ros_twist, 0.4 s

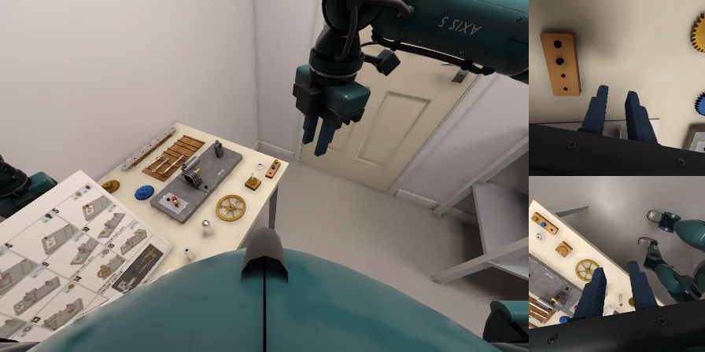R 395 -93 343, -1 1 -100, -88 -47 1, 28. L 387 576 90, 1 -5 -100, 74 -67 4, 22. Base. Head 0 50. Camera 106 0 592, 64 0 -77, 0 -100 0

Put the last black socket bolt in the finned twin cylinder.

right_twist: {linear: {x: 0.000, y: 0.000, z: 0.000}, angular: {x: 0.00, y: 0.00, z: 0.00}}
right_gripper: {position: 0.028}
left_twist: {linear: {x: -0.112, y: 0.126, z: -0.027}, angular: {x: -0.04, y: 0.09, z: 1.32}}
left_gripper: {position: 0.022}
cmd_vel: {linear: {x: 0.000, y: 0.000}, angular: {z: 0.000}}
head: {pan: 0.00, tilt: 0.00}
